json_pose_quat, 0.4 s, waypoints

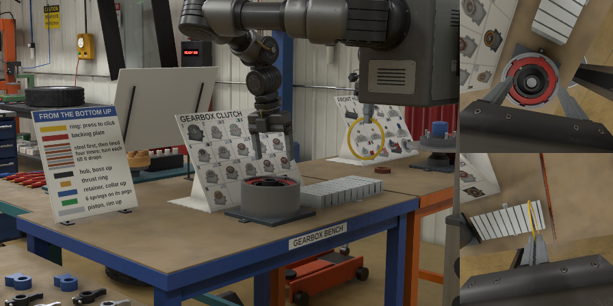R 436 -328 1051, 0 8 -100, 0 -100 -8, 2. L 439 114 985, -3 -18 -98, -98 -18 6, 90. Camera -720 1420 1268, 71 -69 -16, -70 -71 0
{"right": {"position": [0.436, -0.328, 1.051], "rotation": [0.038, -0.999, 0.001, -0.001], "gripper": 0.002}, "left": {"position": [0.439, 0.114, 0.985], "rotation": [0.078, 0.766, -0.636, 0.048], "gripper": 0.090}}

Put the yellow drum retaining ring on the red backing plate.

{"right": {"position": [0.437, -0.263, 1.079], "rotation": [0.178, -0.984, 0.001, 0.000], "gripper": 0.000}, "left": {"position": [0.439, 0.094, 1.027], "rotation": [0.164, 0.812, -0.552, 0.098]}}
